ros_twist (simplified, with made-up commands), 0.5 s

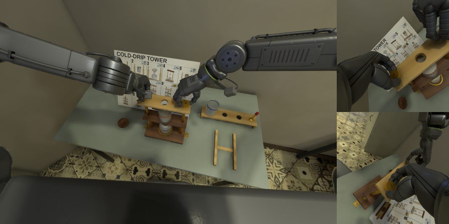R 404 -46 284, 0 -1 -100, -11 99 -1, 21, tips 12 24 104, 20 58 105, 5 57 104, -8 33 53, -17 33 48. L 428 107 285, -2 1 -100, -98 20 2, 21, tips 14 -24 104, 19 -57 104, 5 -58 104, -9 -34 54, -18 -33 49. Base. Head 3 59. Camera 122 2 681, 52 3 -85, 5 -100 0

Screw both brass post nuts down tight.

right_twist: {linear: {x: -0.001, y: 0.001, z: -0.001}, angular: {x: -0.02, y: 0.01, z: -1.32}}
right_gripper: {position: 0.006}
right_thumb: {thumb_x: 0.000, thumb_y: 0.003, thumb_z: 0.000}
right_index: {index_x: 0.000, index_y: -0.005, index_z: 0.001}
right_middle: {middle_x: -0.001, middle_y: -0.007, middle_z: -0.001}
right_ring: {ring_x: 0.000, ring_y: 0.000, ring_z: -0.005}
right_little: {little_x: -0.001, little_y: 0.000, little_z: -0.005}
left_twist: {linear: {x: 0.001, y: 0.003, z: -0.001}, angular: {x: 0.00, y: 0.01, z: -1.32}}
left_gripper: {position: 0.005}
left_thumb: {thumb_x: 0.000, thumb_y: -0.005, thumb_z: -0.001}
left_index: {index_x: 0.000, index_y: 0.006, index_z: -0.001}
left_middle: {middle_x: 0.000, middle_y: 0.006, middle_z: -0.001}
left_ring: {ring_x: 0.000, ring_y: 0.000, ring_z: -0.007}
left_little: {little_x: 0.000, little_y: 0.000, little_z: -0.007}
cmd_vel: {linear: {x: 0.000, y: 0.000}, angular: {z: 0.000}}
head: {pan: 0.00, tilt: 0.00}
